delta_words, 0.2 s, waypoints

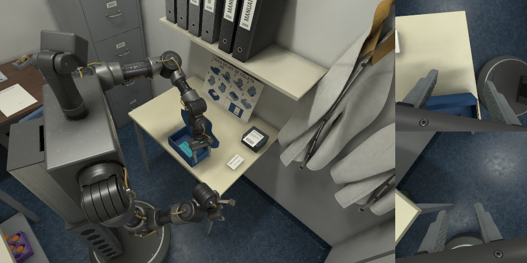R 157 1003 368, 42 91 3, 6 0 -100, 40. L 80 1013 662, 17 91 -37, -91 0 -42, 69. Base. Camera 1138, 4 77 64, 100 -5 0

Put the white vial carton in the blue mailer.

R right 0 L right 0 B500500457
